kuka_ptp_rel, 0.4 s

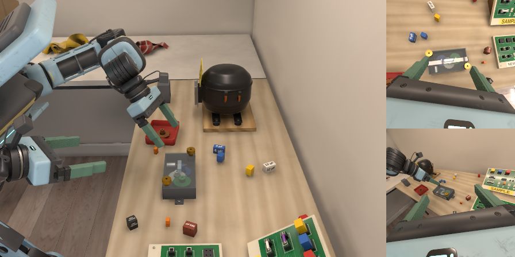R joints 102 55 -38 144 65 -62 -139, 444 -110 280, 66 69 -29, 73 -69 3, 110. L joints 136 48 -87 119 -106 81 64, 546 173 161, 56 -10 -82, -18 -98 1, 100. Torso joints 345. Base. Camera 761 -724 742, -13 84 -53, 99 15 -1

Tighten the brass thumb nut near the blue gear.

END
